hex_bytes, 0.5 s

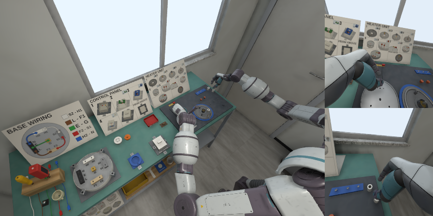R 519 960 1077, -38 93 -4, -10 0 100, 21, tips 22 29 153, 22 87 155, 9 54 93. L 189 905 712, 41 76 49, 76 0 -65, 2, tips 21 -42 153, 24 -74 155, 9 -54 92. Base. Camera 1034, 3 78 63, 100 -3 0

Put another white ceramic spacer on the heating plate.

8837F19DC800800800D2B800800800800800800800800800800800800800800800FC9800800800800800800800800800800800800
